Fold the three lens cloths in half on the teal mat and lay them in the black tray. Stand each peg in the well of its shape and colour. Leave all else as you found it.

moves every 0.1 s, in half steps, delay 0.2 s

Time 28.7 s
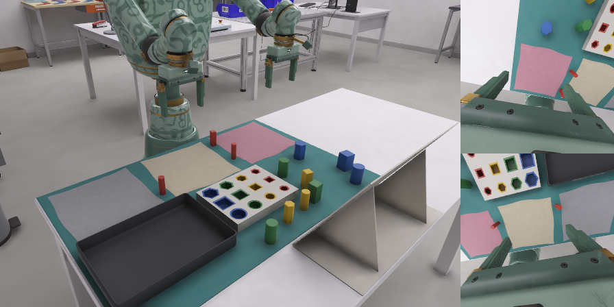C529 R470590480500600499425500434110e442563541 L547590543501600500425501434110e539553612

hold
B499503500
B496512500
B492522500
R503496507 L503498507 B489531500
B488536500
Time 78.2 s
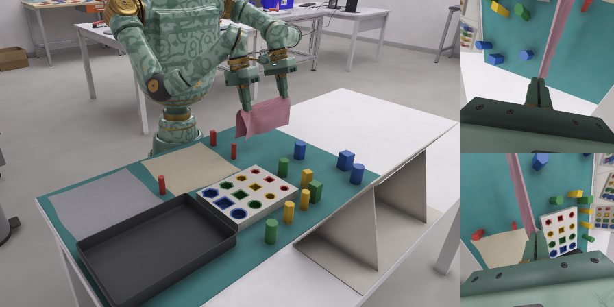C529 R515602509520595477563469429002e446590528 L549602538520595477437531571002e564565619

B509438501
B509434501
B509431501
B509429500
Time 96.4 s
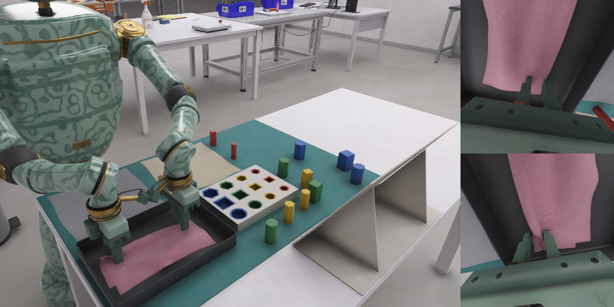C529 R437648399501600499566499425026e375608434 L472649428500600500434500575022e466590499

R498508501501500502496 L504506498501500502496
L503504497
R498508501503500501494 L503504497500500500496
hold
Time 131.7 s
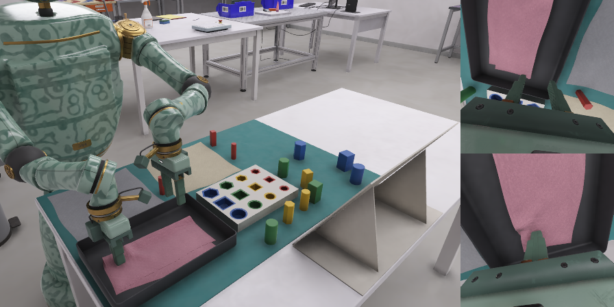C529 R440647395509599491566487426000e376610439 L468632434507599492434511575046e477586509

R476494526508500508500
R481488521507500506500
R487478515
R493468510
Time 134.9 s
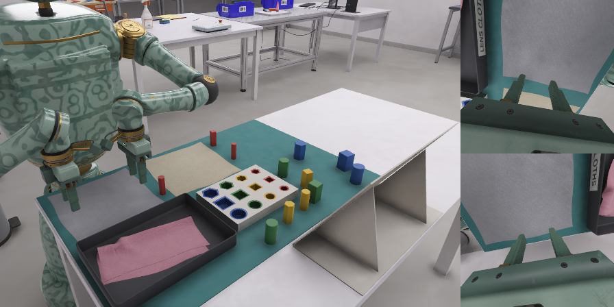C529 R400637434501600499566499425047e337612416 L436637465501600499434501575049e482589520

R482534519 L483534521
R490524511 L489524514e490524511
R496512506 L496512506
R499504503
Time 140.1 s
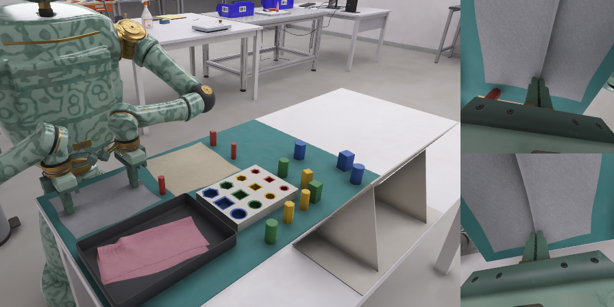C529 R394647439502600498566498425002e328620425 L431647472502600499433502575002e479598525

R506448489493500494500 L506448489493500494500
R509448485493500494500 L509446485493500494500e510466483
R512448482493500494500 L512448484493500494500
R515448480494500496500 L516448482495500493500
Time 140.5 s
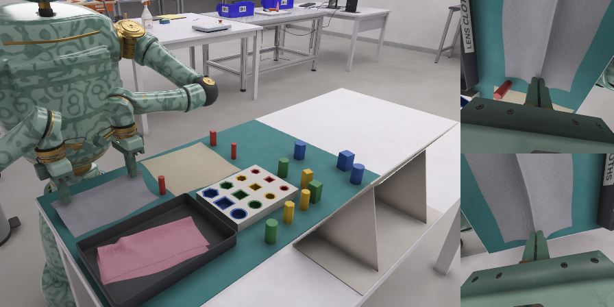C529 R395637437506600493566491425002e331615419 L432637469506600493434509575002e482590521

R517450479496500495500 L517450479496500495500
R518454477496500495500 L518454477496500495500
R521460473497500497500 L521460473497500497500
R528470468497500499500 L526470469497500497500
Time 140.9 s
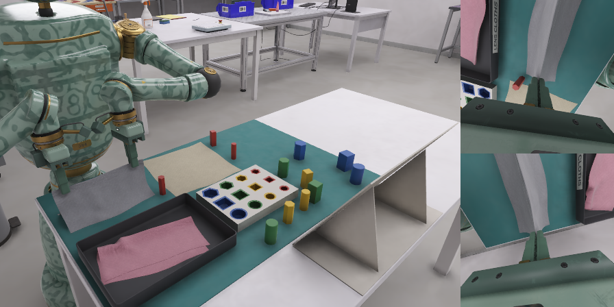C529 R399626433510599489565485426002e336606410 L435626465510599489434515574002e484582518

R532480464 L530480465e500496496
R530486465499500498500 L532486464e498502495
R528488468 L529488467e498500495
R522492475 L522490475e497500497
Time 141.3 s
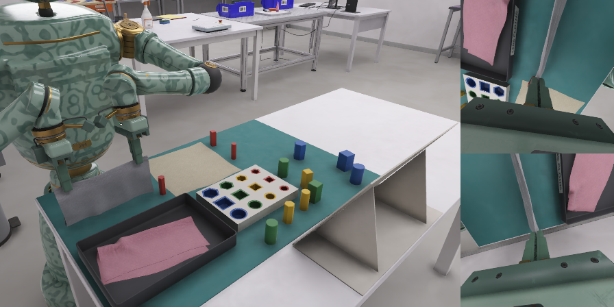C529 R405620426511599488565484426002e340600407 L441620458511599487435517574002e485578516

R514494483 L514494483
hold
hold
R500500500
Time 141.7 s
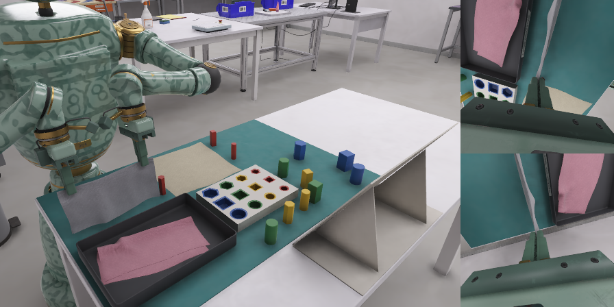C529 R409618421511599488565483426002e343599406 L446618453512598487435517574002e484578515

hold
hold
hold
hold
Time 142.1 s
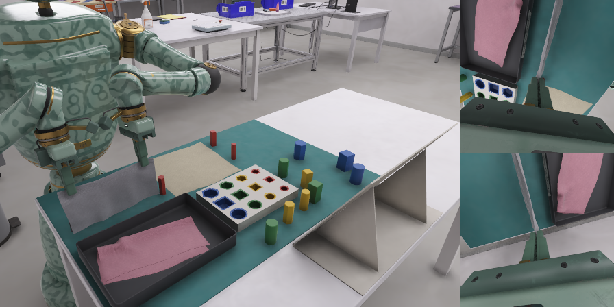C529 R409619421511599487565483426002e343599407 L446618453512598487435517574002e484578515

hold
hold
hold
hold
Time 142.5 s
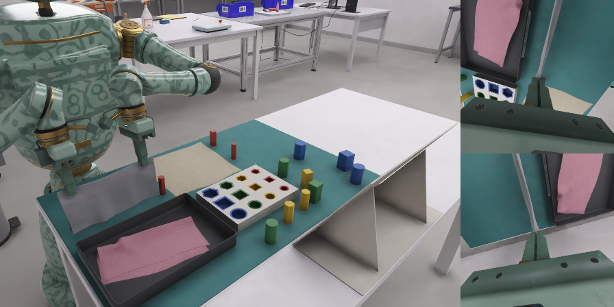C529 R409619421511599487565483426002e343599407 L446618453512598487435517574002e484578515

hold
hold
hold
hold
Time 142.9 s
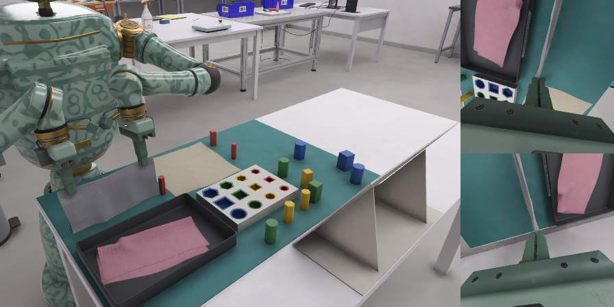C529 R409619421511599487565483426002e343599407 L446618453512598487435517574002e484578515

hold
hold
hold
hold
hold
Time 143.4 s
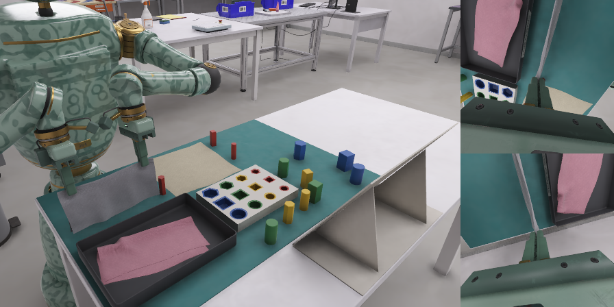C529 R409619421511599487565483426002e343599407 L446618453512598487435517574002e484578515

hold
Le504490498
Le508476499
Le508468499
R498502501 L500502500
R499508503 L498508501
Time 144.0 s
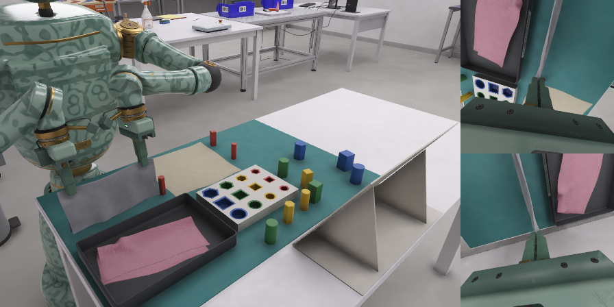C529 R409619421511599487565483426002e343599406 L446619453512598487435518574002e485575515

R496514506 L496516506
R493518510497500499500 L491520510
R487520515 L488520516497500499500
R480518520497500497500 L483518521496500495500
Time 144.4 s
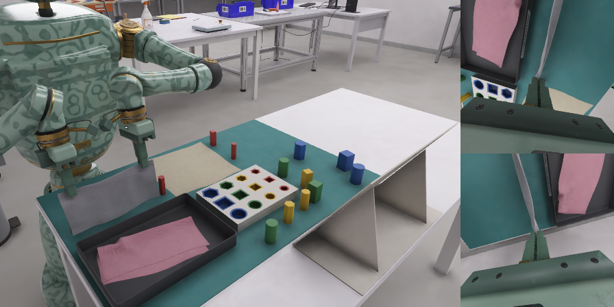C529 R409620421511599487565483426002e342600407 L445620453512598487435517574002e485574515

R479518522497500497500 L479518522496500495500
R480518524497500497500 L479520522497500497500
R480520524497500497500 L482522523
R481522521497500497500 L482522523497500497500
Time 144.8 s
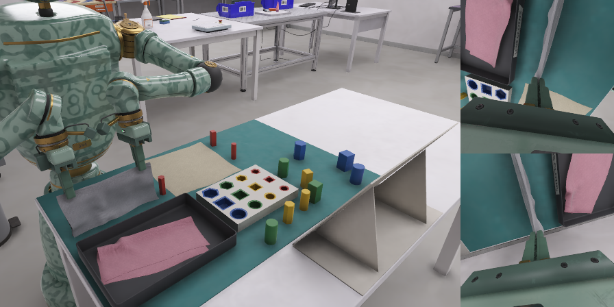C529 R405625426514598485565480427002e338605410 L441625458514598484435521573002e485578517

R481522521497500497500e479516511 L481522521
R481522521e479514511 L481522521498500496500
R481524521497500497500e478516514 L483522521497500497500
R481524521497500497500 L481522521497500497500
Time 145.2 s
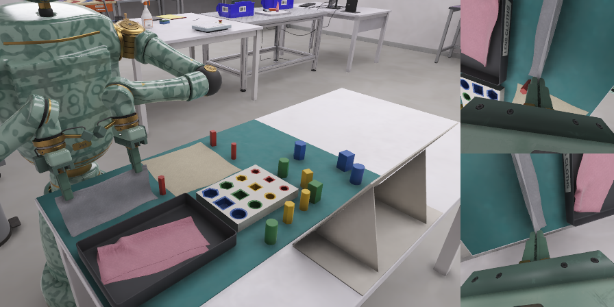C529 R401629430516597483564477427002e334609412 L438630462515597482436523573002e485580517

R481522521497500497500 L481524521497500497500
R481522521497500497500 L483524521497500497500
R483524521497500497500 L483524521497500497500
R482524519497500497500 L483522521497500497500
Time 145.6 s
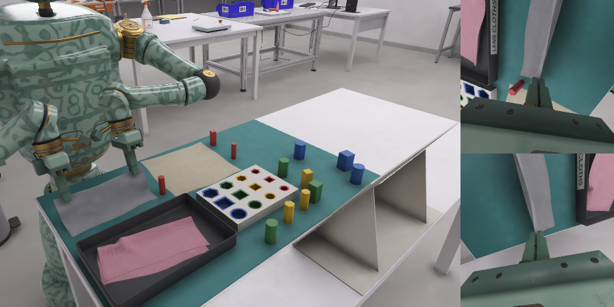C529 R398634434517597480564474428002e329612416 L434635466517596480436526572002e484584518

R480522520497500497500 L481522521497500497500
R479522522497500497500 L481522521498500496500
R481522521497500497500 L481522521498500496500
R481522521497500497500 L481522521497500497500
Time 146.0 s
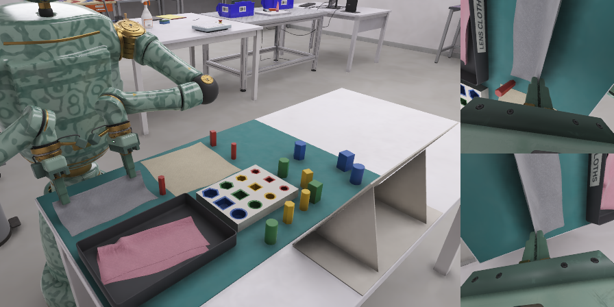C529 R393640439520595478563470428002e322617422 L430640471520595477437530571002e482589519

R481520521 L481520521497500497500
R482518519497500497500 L485518520497500497500
R487514515e483504512 L488516516
R491510510 L491510510499500498500
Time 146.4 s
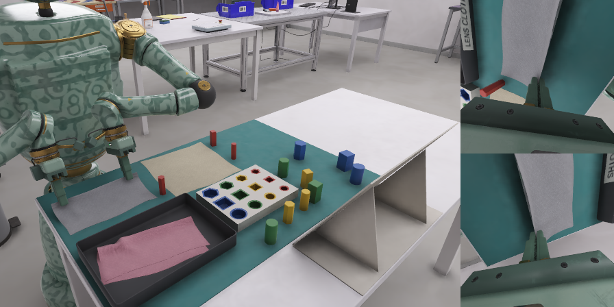C529 R390644443521595476563468429002e318620426 L426644475521595476437532571002e480592519

R496506506 L496504506
hold
L498500501
hold
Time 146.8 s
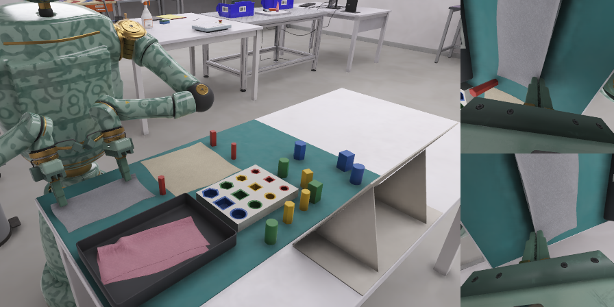C529 R388647445523594475562466429002e315620428 L424647477523594475438534570002e479594519

hold
hold
Le504488494
Le508466479
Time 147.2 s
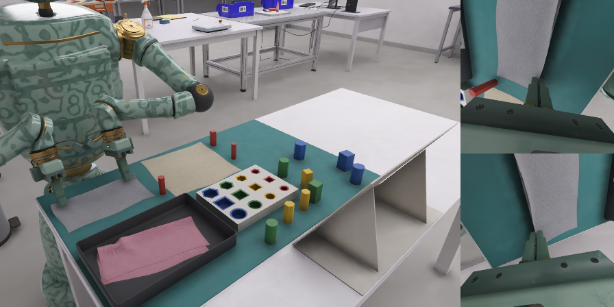C529 R388647445522594475562467429002e315620428 L424647477523594475438534570002e478595518

Le510450467
L501500502500500500500e508444464
R498498501500500500510 L499498503500500500510e504450470
R495498504501500502507 L496498506503500501507e502472484
